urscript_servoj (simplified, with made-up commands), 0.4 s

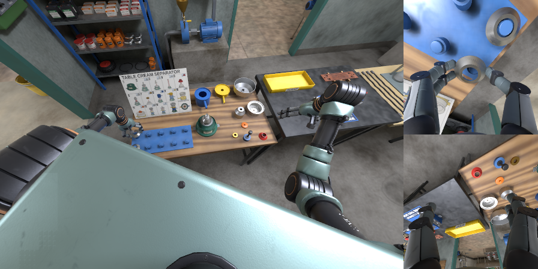R joints 31 5 91 7 -106 -94, 607 -261 307, 27 3 -96, -9 100 0, 126, tips 0 -75 146, 12 74 147, -12 74 147. L joints -12 49 72 55 -66 -45, 328 576 64, 2 -1 -100, -87 50 -2, 53, tips 0 35 146, 12 -34 147, -12 -35 147. Torso joints 862. Base. Camera 112 25 843, 42 17 -89, 37 -93 0
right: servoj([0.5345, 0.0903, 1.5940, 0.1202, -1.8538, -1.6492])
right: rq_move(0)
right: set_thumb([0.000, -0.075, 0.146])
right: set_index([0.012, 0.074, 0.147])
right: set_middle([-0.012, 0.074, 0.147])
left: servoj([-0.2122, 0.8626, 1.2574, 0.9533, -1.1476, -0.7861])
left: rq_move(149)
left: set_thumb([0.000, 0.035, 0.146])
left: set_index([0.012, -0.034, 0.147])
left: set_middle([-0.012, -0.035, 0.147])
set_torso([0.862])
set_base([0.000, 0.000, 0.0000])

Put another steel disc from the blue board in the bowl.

left: servoj([-0.1560, 0.7995, 1.5045, 0.8165, -1.3529, -0.5770])
left: rq_move(179)
left: set_thumb([0.000, 0.025, 0.144])
left: set_index([0.012, -0.026, 0.146])
left: set_middle([-0.012, -0.026, 0.146])
set_base([0.000, 0.000, 0.0001])
